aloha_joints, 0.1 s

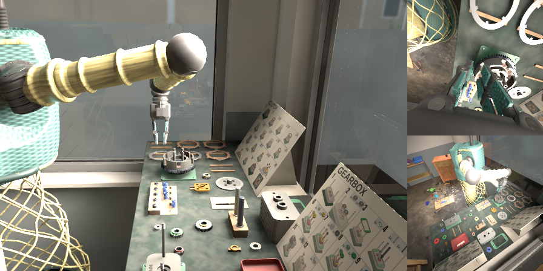R joints 112 44 59 127 -81 -86 14, 546 -193 129, -14 -26 -95, 89 -46 0, 21. Torso joints 692. Base. Camera -70 -1436 640, 52 79 -33, 84 -55 3
[1.953, 0.772, 1.038, 2.208, -1.422, -1.499, 0.245, 0.19, 0.692, 0.000, 0.000, 0.000]

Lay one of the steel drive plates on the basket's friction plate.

[1.922, 0.659, 1.050, 2.205, -1.470, -1.474, 0.372, 0.19, 0.693, 0.000, 0.000, 0.000]
